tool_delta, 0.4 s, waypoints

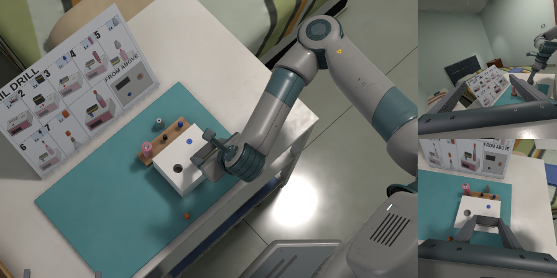R 2 1591 500, -34 87 36, 73 0 68, 60. L -284 1333 155, -1 7 100, 98 21 0, 128. Camera 1721, 1 95 32, 100 -1 0

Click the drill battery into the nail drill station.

R485500526500500500490 L500500500500500500500
